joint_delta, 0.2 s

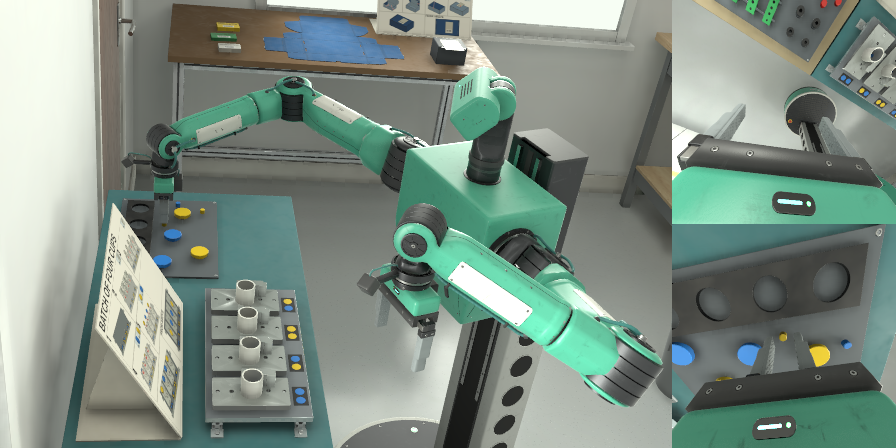R joints 101 74 -110 86 -86 81 -150, 561 -583 33, -1 0 -100, -33 -94 0, 29. L joints 128 65 -96 106 -66 113 -135, 474 379 337, 0 0 -100, 0 -100 0, 110. Torso joints 589. Camera 1174 1302 1228, -44 -74 -51, -89 45 12

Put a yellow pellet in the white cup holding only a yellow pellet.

R498500499501498496502500
